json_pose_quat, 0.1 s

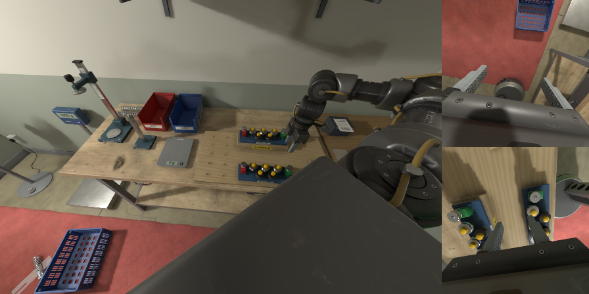R 290 -541 174, 0 0 -100, -81 58 0, 50. L 446 758 215, 2 1 -100, 79 -61 1, 110. Base. Head -32 52. Camera 89 -41 701, 54 -33 -78, -54 -84 -1
{"right": {"position": [0.290, -0.541, 0.174], "rotation": [0.000, -0.456, 0.890, 0.000], "gripper": 0.050}, "left": {"position": [0.446, 0.758, 0.215], "rotation": [0.000, 0.897, 0.442, 0.009], "gripper": 0.110}, "base": [0.000, 0.000, 0.000], "head": [-0.565, 0.901]}

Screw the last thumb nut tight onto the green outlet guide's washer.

{"done": true}
